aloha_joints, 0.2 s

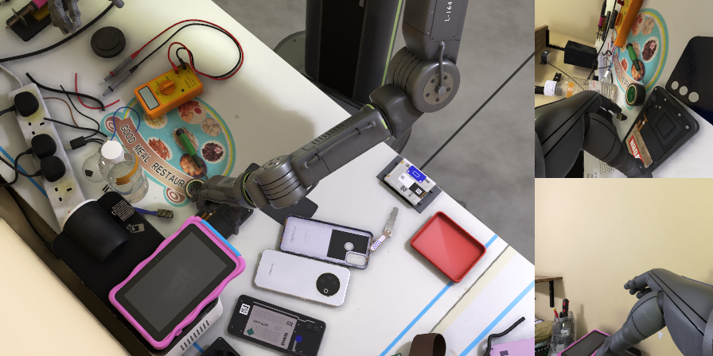R joints 21 74 -27 135 30 -18 91, 476 -156 417, 34 79 -51, 86 -5 51, 81, tips 13 -10 103, 18 89 104, 3 90 105, -11 90 102, -24 88 86. L joints 28 18 -37 71 65 -51 -95, 557 66 45, 49 -8 -87, 13 99 -1, 61, tips 13 11 103, 13 -89 104, 5 -37 62, -8 -33 56, -18 -32 50. Torso joints 805. Base. Camera 904 445 1380, -32 -23 -92, -53 85 -3
[0.481, 0.321, -0.652, 1.247, 1.142, -0.891, -1.655, 0.75, 0.013, 0.011, 0.103, 0.013, -0.089, 0.104, 0.005, -0.037, 0.062, -0.008, -0.033, 0.056, -0.018, -0.032, 0.050, 0.366, 1.298, -0.469, 2.352, 0.515, -0.318, 1.581, 1.00, 0.013, -0.010, 0.103, 0.018, 0.089, 0.104, 0.003, 0.090, 0.105, -0.011, 0.090, 0.102, -0.024, 0.088, 0.086, 0.805, 0.000, 0.000, 0.000]

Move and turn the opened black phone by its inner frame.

[0.523, 0.263, -0.651, 1.097, 1.176, -0.855, -1.746, 0.75, 0.013, 0.010, 0.103, 0.013, -0.089, 0.104, 0.005, -0.037, 0.062, -0.009, -0.034, 0.056, -0.018, -0.032, 0.050, 0.365, 1.299, -0.468, 2.353, 0.515, -0.318, 1.582, 1.00, 0.013, -0.010, 0.103, 0.018, 0.089, 0.104, 0.003, 0.090, 0.105, -0.011, 0.090, 0.102, -0.024, 0.088, 0.086, 0.805, 0.000, 0.000, 0.000]
